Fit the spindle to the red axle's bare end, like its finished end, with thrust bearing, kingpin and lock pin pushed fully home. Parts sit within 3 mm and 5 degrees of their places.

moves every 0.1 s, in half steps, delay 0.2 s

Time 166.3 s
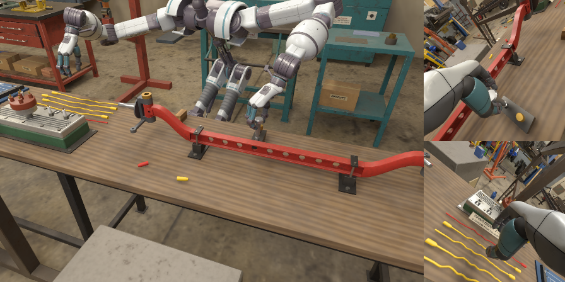C535 R325636600493600501471499404055t521521653i530596655m506596654e333630728 L545662514500600500577500563037t522472653i530415654m506416655e629566613

Lt500496500i500505500m500505500
Lt500496500i500505500m500505500
Lt500496500i500505500m500505500
Lt500501500i500500499m500505500
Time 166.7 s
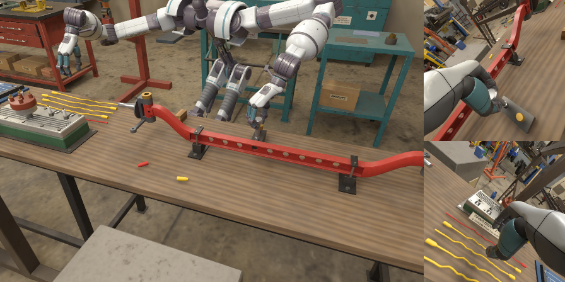C535 R325636600493600501471499404055t521521653i530596655m506596654e333630728 L545662514500600500577500563027t522469653i530421655m506422655e629566613

Li500499500m500506500
Lm500503500
Lt501483497i500510498m500503498
Lt502472492i500517494m500505496
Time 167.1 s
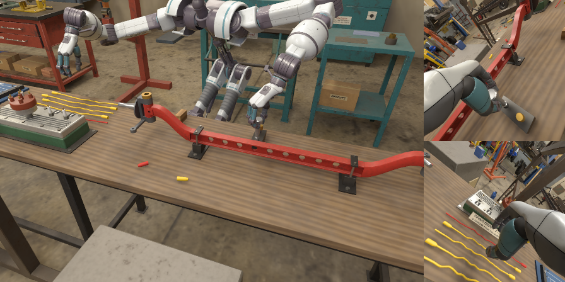C535 R325636600493600501471499404055t521521653i530596655m506596654e333630728 L545662514500600500577500563024t522469653i530423654m506428655e629566613

Lt501481496i500511497m500503498
Lt501482495i499513496m501506497
L500494502t502481494i499514495m501506497
L500492502t503478493i499516494m501507496
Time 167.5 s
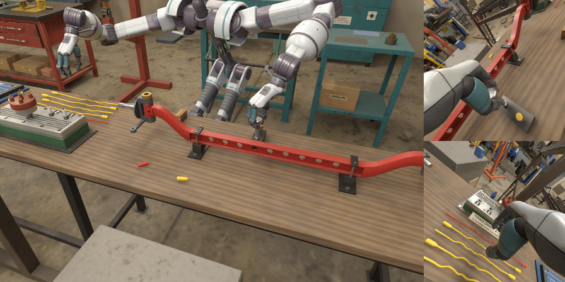C535 R325636600493600501471499404055t521521653i530596655m506596654e333630728 L545662514500600500577500563015t521463652i531425654m505429654e629566613

Lt503477493i499518494m500508497
Li499517494
hold
hold
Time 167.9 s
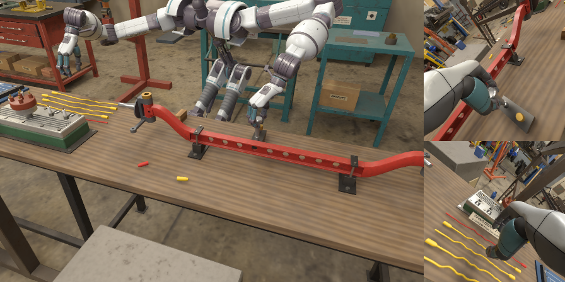C535 R325636600493600501471499404055t521521653i530596655m506596654e333630728 L545662514500600500577500563014t522462652i530426654m506429653e629566614

L500482502t503476493i499517494
L500460502t503475492i499518493m501508496
L498442502t503473491i499519493
L496436501t503472490i499521492m501509496
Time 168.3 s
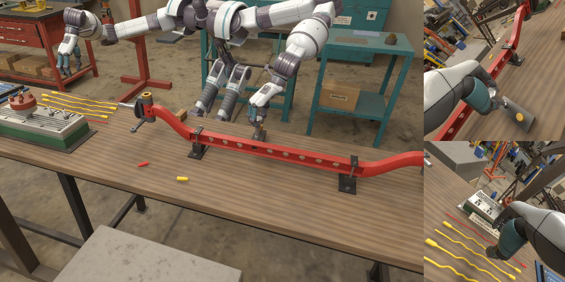C535 R325636600493600501471499404055t521521653i530596655m506596654e333630728 L545660514500600500577500563014t522462652i531426654m505430654e629565614

L477432504500504500500t504469488i498522491m501510495
L448430505500508500500
L421432509500510500500t503472489e484498475
L407434509500512500500e478504462
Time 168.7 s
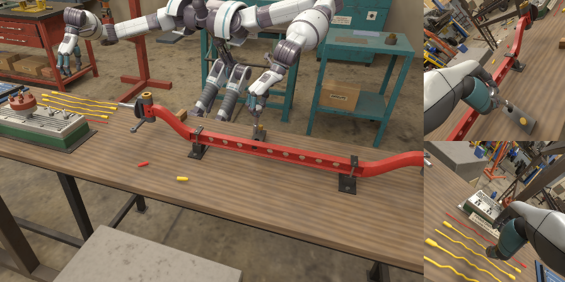C535 R325636600493600501471499404055t521521653i530596655m506596654e333630728 L542647515500600500578501562010t522459651i530428653m505431653e630562616

L401434510500512500500
L399436511500512500500
L407442511500512500500
L421452509500512502500
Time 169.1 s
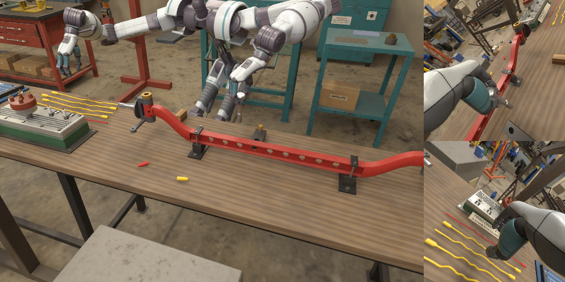C535 R325636600493600501471499404055t521521653i530596655m506596654e333630728 L523634517500600500583500555010t522459651i529427654m505431653e626563610

L432458509500510502500e479536456
L436460507500508502500
L438462508500508502500e465476470
L438464508500508500500e454430482
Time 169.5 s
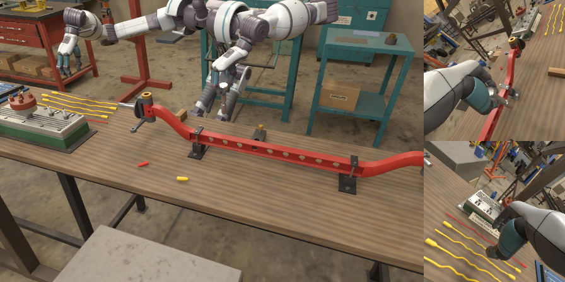C535 R325636600493600501471499404055t521521653i530596655m506596654e333630728 L507625519500600500587500549010t522459651i529427654m505431653e621570600

L432462509500508500500e448422483
L415458510500510502500e437426477
L401454512500514502500
L392454512500516502500
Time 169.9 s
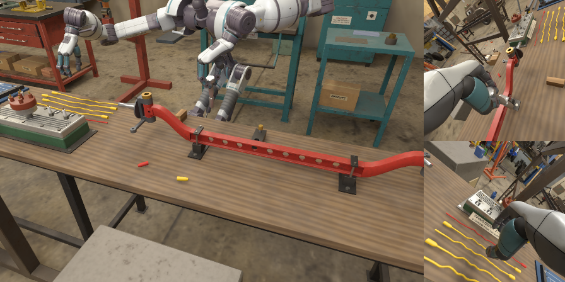C535 R325636600493600501471499404055t521521653i530596655m506596654e333630728 L494618520501600500590499544010t522459651i529427654m505431653e612560595

L389454512500514502500
L389458512500514502500t502473490i500522491
L386460513500514502500
L386464513500516502500e405458472
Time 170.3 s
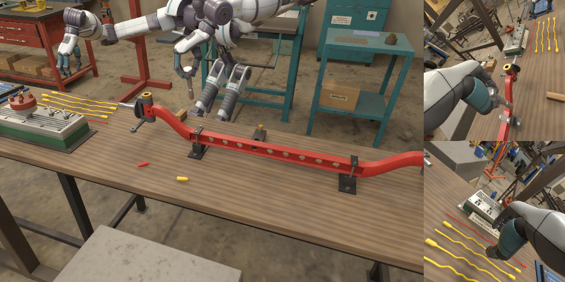C535 R325636600493600501471499404055t521521653i530596655m506596654e333630728 L472609522501600500594499534010t522459651i529427654m505431653e596546588

L387466511500516502500e403462475
L387470511500514502500
L390474512500514502500
L409480511498512502500e427498474
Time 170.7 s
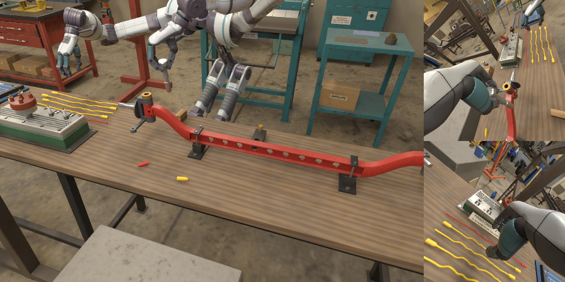C535 R325636600493600501471499404055t521521653i530596655m506596654e333630728 L448603525500600500597499523009t522459651i531428654m505431653e576537582

L434486507498508502500e452514474
L469490503500504502500
hold
hold
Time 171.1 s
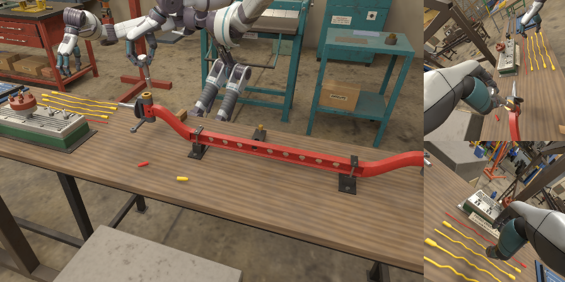C535 R325636600493600501471499404055t521521653i530596655m506596654e333630728 L430600527500600500599500516009t522459651i531428654m505431653e560536577

hold
hold
L498498500
L500500500
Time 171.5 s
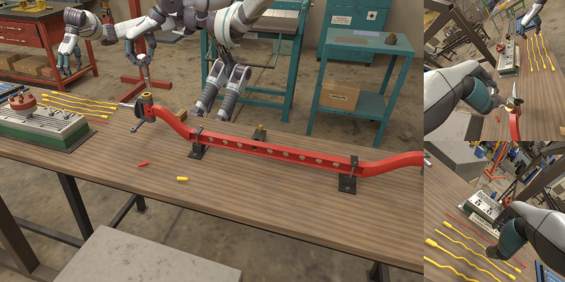C535 R325636600493600501471499404055t521521653i530596655m506596654e333630728 L431599527500600500599500516009t522459651i531428654m505431653e559537576

hold
hold
hold
hold
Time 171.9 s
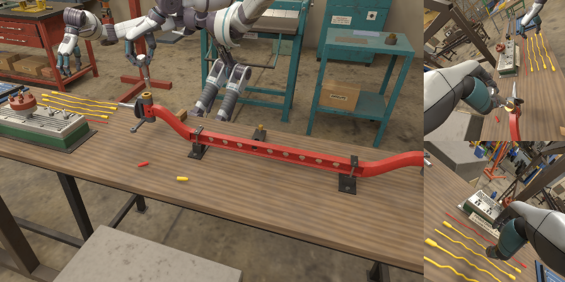C535 R325636600493600501471499404055t521521653i530596655m506596654e333630728 L431600527500600500599500516009t522459651i531428654m505431653e559537576

L498500502498500502500
L498504502493500503500
L500506500493500503500
L500504500493500505500
L500504500493500505500
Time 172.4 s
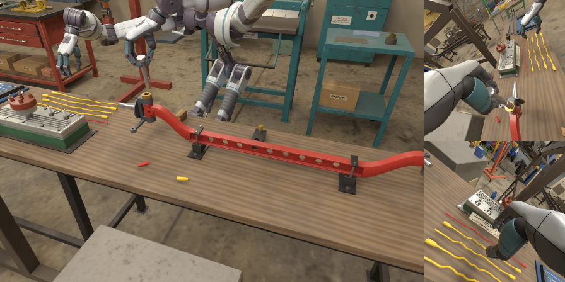C535 R325636600493600501471499404055t521521653i530596655m506596654e333630728 L430600527499600498599501516009t522459651i531428654m505431653e560537576

L500506502493500505500
L500506500493500505500
L500506500493500503500
L498504500493500503500
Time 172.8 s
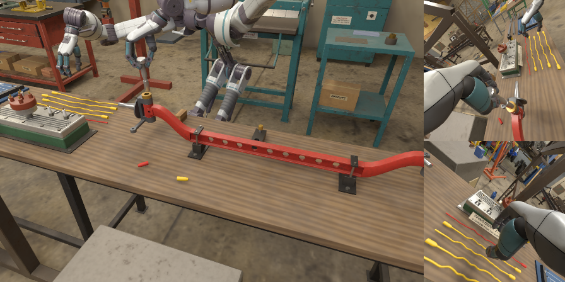C535 R325636600493600501471499404055t521521653i530596655m506596654e333630728 L430602526496600493599505516009t522459651i531428654m505431653e562537576

L498504502495500503500
L500502502497500504500
hold
Lt501474490i498522490
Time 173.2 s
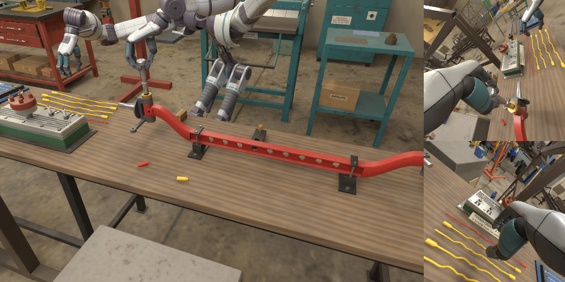C535 R325636600493600501471499404055t521521653i530596655m506596654e333630728 L430604526493599489598508516009t522459651i531428654m505431653e563537577

hold
hold
L500502500498500502500
L500506500
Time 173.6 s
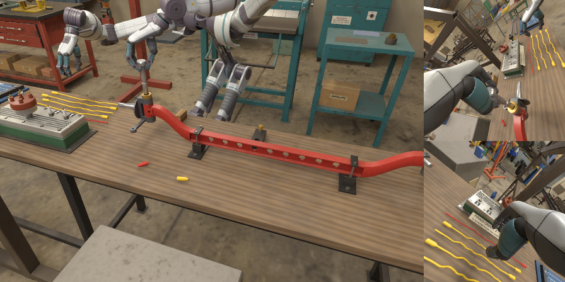C535 R325636600493600501471499404055t521521653i530596655m506596654e333630728 L430604526493599489598509516010t522459651i528427653m505431653e564538577

L502512500498500502500
L502516500
L502526500
L500536498
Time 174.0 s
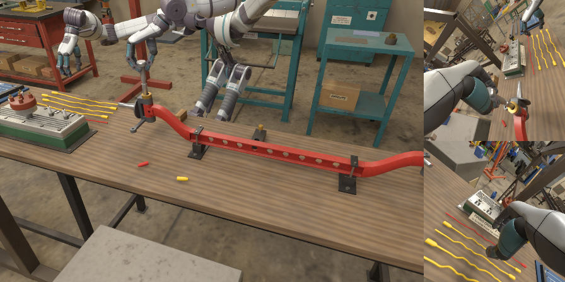C535 R325636600493600501471499404055t521521653i530596655m506596654e333630728 L430605526491599487598510516009t522459651i528427653m505431653e564538577

L500546498
L501552496t504471489i502519493m501508497
L501552494
hold
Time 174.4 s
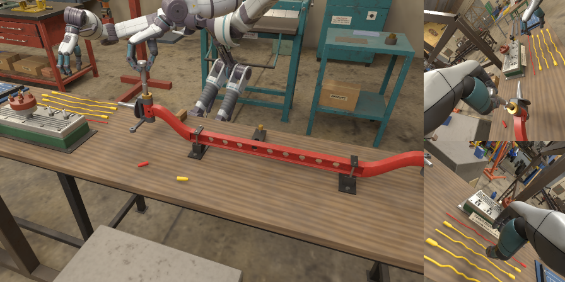C535 R326635601493600501471499404055t521521653i530596655m506596654e333630728 L430606527490599486598512515009t521460651i527429652m505431652e564538577

hold
hold
hold
hold
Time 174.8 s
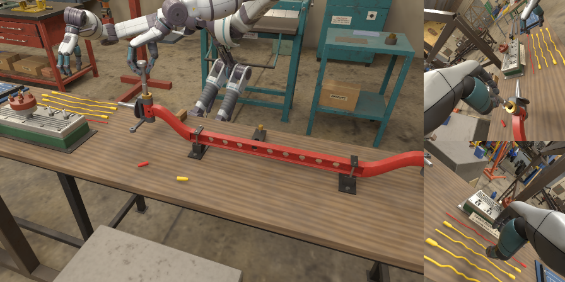C535 R326636601493600501471499404055t521521653i530596655m506596654e333630728 L430608527491599486598511515007t521457651i531431652m505429654e564539576

hold
hold
hold
hold
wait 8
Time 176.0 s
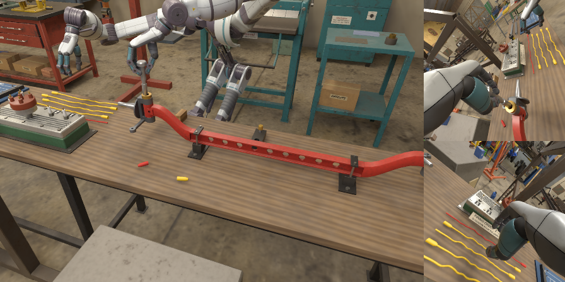C535 R326636601493600501471499404055t521521653i530596655m506596654e333630728 L430608526491599486598511515007t521457651i531431652m505429654e564539576

hold
hold
hold
hold
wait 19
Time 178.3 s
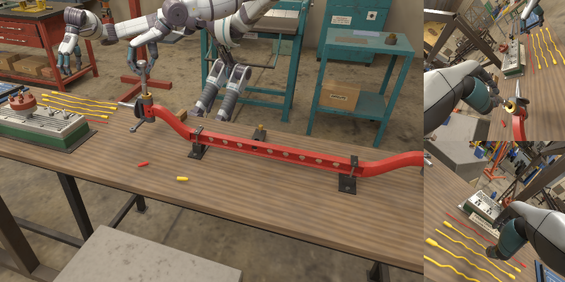C535 R326636601493600501471499404055t521521653i530596655m506596654e333630728 L430609526491599486598511515007t521457651i531431652m505429654e564539576

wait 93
L500520498
L500508500500500498500
L498498502
L499490504500500500500
